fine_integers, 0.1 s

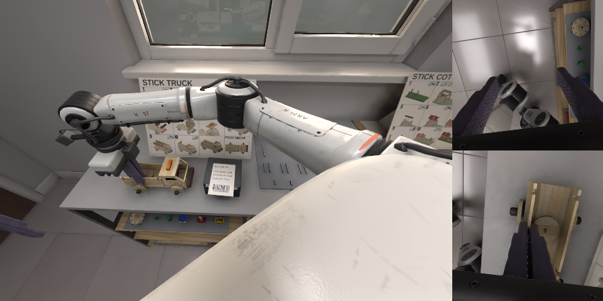R 503 51 66, 1 0 -100, 82 -57 1, 3. L 380 280 147, -1 1 -100, 82 -57 -1, 86. Base. Head -33 49. Camera 135 -43 498, 55 -36 -75, -55 -84 0
50340,5114,6625,27846,14516,189,265,37993,27971,14744,-27771,-14431,92,8649,0,0,0,-5783,8503

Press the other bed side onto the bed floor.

50330,5079,6522,27838,14494,145,1834,38001,27955,14713,-27769,-14430,97,8650,1,-6,-1,-5778,8503
